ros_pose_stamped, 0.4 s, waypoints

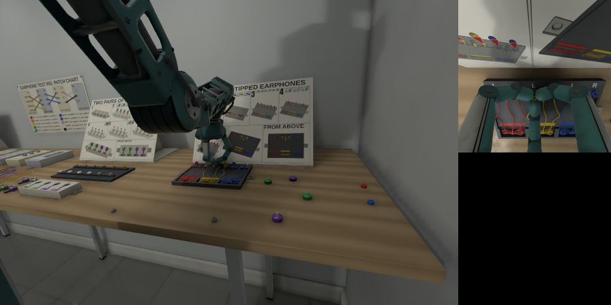R 283 472 19, 2 3 -100, 47 -88 -2, 7, tips 0 -12 136, 10 6 136, -10 6 135. Base. Camera 195 -172 255, 20 93 -30, 97 -24 -10
pose: {position: {x: 0.2830, y: 0.4718, z: 0.0193}, orientation: {x: -0.971, y: -0.240, z: -0.016, w: 0.013}}
gripper: {position: 0.0066}
thumb: {thumb_x: 0.0000, thumb_y: -0.0117, thumb_z: 0.1359}
index: {index_x: 0.0095, index_y: 0.0055, index_z: 0.1364}
middle: {middle_x: -0.0105, middle_y: 0.0061, middle_z: 0.1349}
base: {forward: 0.0000, left: 0.0000, turn_left: 0.000}

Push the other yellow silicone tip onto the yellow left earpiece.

pose: {position: {x: 0.2852, y: 0.4718, z: 0.0212}, orientation: {x: -0.971, y: -0.240, z: -0.015, w: 0.012}}
gripper: {position: 0.0000}
thumb: {thumb_x: 0.0000, thumb_y: -0.0097, thumb_z: 0.1357}
index: {index_x: 0.0065, index_y: 0.0035, index_z: 0.1344}
middle: {middle_x: -0.0074, middle_y: 0.0020, middle_z: 0.1324}
